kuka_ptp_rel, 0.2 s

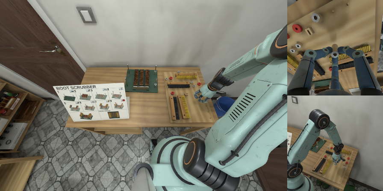R joints 30 28 122 8 25 -166, 353 -203 104, 2 0 -100, -63 77 -1, 17, tips 0 -17 146, 14 8 146, -14 8 146. Torso joints 308. Base. Head 0 62. Camera 34 210 741, 47 0 -88, 0 -100 0

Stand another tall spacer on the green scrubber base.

PTP_REL {A1 -6.65, A2 -2.10, A3 1.30, A4 -1.61, A5 0.38, A6 3.78}
GRIP(1.8)
